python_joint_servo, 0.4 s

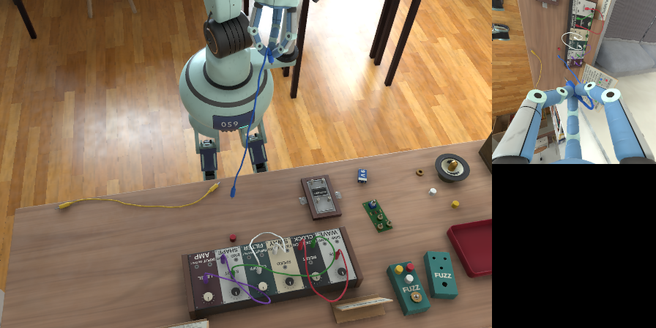R joints -19 -19 89 -20 81 41, 365 27 563, 41 -18 -89, 82 -35 45, 5, tips 0 -9 145, 11 4 145, -10 3 145. Torso joints 263. Base. Camera 1107 -174 1199, -58 12 -80, 19 98 1
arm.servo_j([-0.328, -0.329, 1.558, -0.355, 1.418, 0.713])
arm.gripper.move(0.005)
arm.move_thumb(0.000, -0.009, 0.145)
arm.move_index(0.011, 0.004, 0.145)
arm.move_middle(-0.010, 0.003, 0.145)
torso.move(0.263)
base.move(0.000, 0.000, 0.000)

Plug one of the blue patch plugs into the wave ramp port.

arm.servo_j([-0.333, -0.328, 1.557, -0.358, 1.419, 0.717])
arm.gripper.move(0.000)
arm.move_thumb(0.000, -0.008, 0.143)
arm.move_index(-0.005, 0.002, 0.136)
arm.move_middle(0.006, 0.001, 0.136)
base.move(-0.007, -0.019, 0.001)
